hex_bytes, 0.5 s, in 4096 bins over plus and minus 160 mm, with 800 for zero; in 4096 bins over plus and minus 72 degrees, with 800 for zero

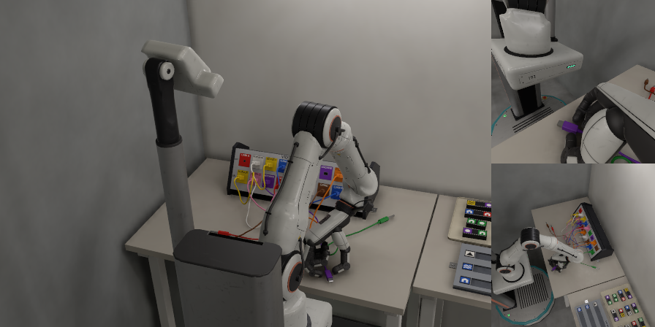R 160 1178 1371, 7 91 -42, -99 1 -15, 13, tips 24 43 154, 25 91 157, 9 62 105, -14 57 94, -30 55 84. Base. Camera 1178, -3 50 87, 100 7 0

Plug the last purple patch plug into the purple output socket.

7FE80080B800800800F487FF8328008067C2800800800800800800800800800800800800800
